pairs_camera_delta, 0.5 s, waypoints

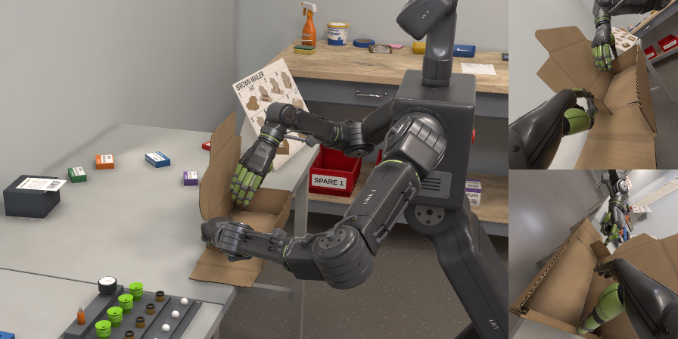R -7 63 1952, -30 85 44, -33 34 -88, 96, tips 11 -12 123, 21 106 124, 4 106 125, -13 107 122, -28 103 103. L -74 190 1739, -15 64 75, 23 76 -61, 0, tips 33 -78 94, 29 -111 121, 5 -40 64, -10 -38 59, -22 -37 54. Base. Camera 1704, 1 -93 -36

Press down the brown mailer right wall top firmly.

R: position x=+3 y=+17 z=+10 rotation rx=-1.3 ry=+0.1 rz=-0.4 thumb thumb_x=+13 thumb_y=+0 thumb_z=+0 index index_x=+0 index_y=+0 index_z=+0 middle middle_x=+0 middle_y=+0 middle_z=+0 little little_x=+0 little_y=+1 little_z=-1 | L: position x=+1 y=+10 z=+1 rotation rx=-2.0 ry=+0.3 rz=-0.2 thumb thumb_x=+0 thumb_y=+0 thumb_z=+0 index index_x=-2 index_y=+21 index_z=+5 middle middle_x=+0 middle_y=+0 middle_z=+0 ring ring_x=+0 ring_y=+0 ring_z=+0 little little_x=+0 little_y=+0 little_z=+0 | base forward=+0 left=+0 turn_left=+0.0
